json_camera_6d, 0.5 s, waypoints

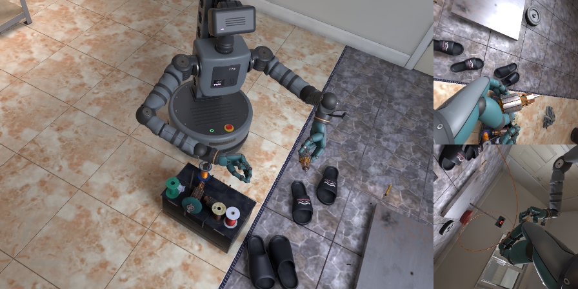R 117 136 1436, 49 73 -48, 87 -38 31, 0, tips 16 42 124, 23 50 125, 6 48 125, -10 43 56, -22 42 51. L 331 40 1393, -74 66 -13, -49 -66 -57, 34, tips 13 -22 124, 23 -72 125, 5 -70 125, -10 -43 56, -22 -42 51. Camera 1595, 11 -62 -78
{"right": {"position": [0.117, 0.136, 1.436], "rotation": [-0.040, 0.569, 0.821, 0.872, -0.382, 0.308], "gripper": 0.000, "thumb": [0.016, 0.042, 0.124], "index": [0.023, 0.050, 0.125], "middle": [0.006, 0.048, 0.125], "ring": [-0.010, 0.043, 0.056], "little": [-0.022, 0.042, 0.051]}, "left": {"position": [0.331, 0.040, 1.393], "rotation": [0.465, 0.359, -0.809, -0.486, -0.660, -0.573], "gripper": 0.034, "thumb": [0.013, -0.022, 0.124], "index": [0.023, -0.072, 0.125], "middle": [0.005, -0.070, 0.125], "ring": [-0.010, -0.043, 0.056], "little": [-0.022, -0.042, 0.051]}}

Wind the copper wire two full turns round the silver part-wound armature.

{"right": {"position": [0.110, 0.137, 1.434], "rotation": [-0.123, 0.642, 0.756, 0.862, -0.309, 0.403], "gripper": 0.000, "thumb": [0.016, 0.052, 0.120], "index": [0.022, 0.045, 0.123], "middle": [0.005, 0.043, 0.122], "ring": [-0.011, 0.043, 0.056], "little": [-0.021, 0.042, 0.051]}, "left": {"position": [0.343, 0.046, 1.408], "rotation": [0.525, 0.407, -0.748, -0.415, -0.644, -0.642], "gripper": 0.020, "thumb": [0.018, -0.057, 0.112], "index": [0.021, -0.054, 0.120], "middle": [0.006, -0.053, 0.119], "ring": [-0.011, -0.043, 0.056], "little": [-0.021, -0.041, 0.052]}}
